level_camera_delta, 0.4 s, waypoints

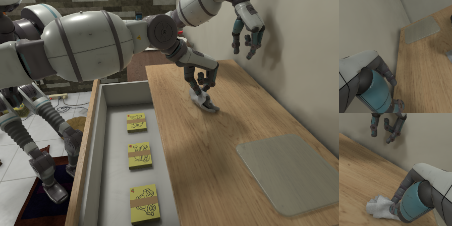R 110 362 584, 13 99 6, 98 -14 14, 0, tips 22 49 152, 25 68 154, 9 56 79. L 285 297 757, 0 100 0, -57 0 82, 22, tips 21 -28 153, 22 -88 155, 9 -54 93. Camera 1377, 1 62 79, 100 -1 0

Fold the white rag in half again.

R473525495502502488500t504532485i506467483m500500500 L500500500t500500500i500500500m500500500
